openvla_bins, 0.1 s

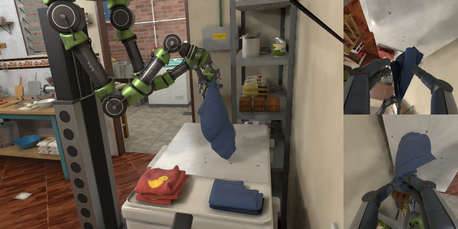R 175 -142 1159, 51 75 42, -84 32 44, 0, tips 0 -9 145, 12 6 147, -12 4 147. L 192 -111 1364, -15 89 -44, 99 12 -11, 44, tips 0 31 146, 12 -30 146, -12 -30 146. Base. Camera 598, -9 -95 -30

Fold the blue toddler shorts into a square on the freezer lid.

128 128 128 127 127 127 0 128 128 128 128 128 128 128 128 128 128 128 127 127 128 128 91 128 128 128 128 128 128 128 128 128 128 128 128
